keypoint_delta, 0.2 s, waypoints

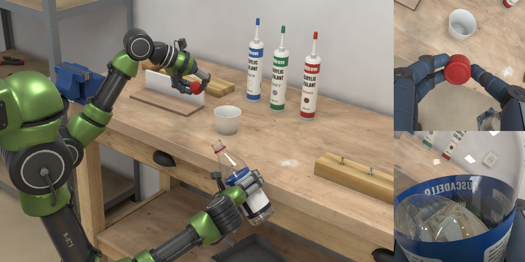R 157 869 1391, 58 -7 81, 60 -64 -48, 17, tips 0 -21 142, 12 13 143, -12 13 143. L 4 678 1573, 39 77 50, 91 -23 -35, 23, tips 0 20 144, 12 -21 146, -12 -21 146. Camera 1772, 0 46 89, 100 -1 0

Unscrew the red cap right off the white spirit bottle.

R485467525530501477508517492t500520493i500491498m500491498 L493488526483499515508492503t500465481i500533483m500534482
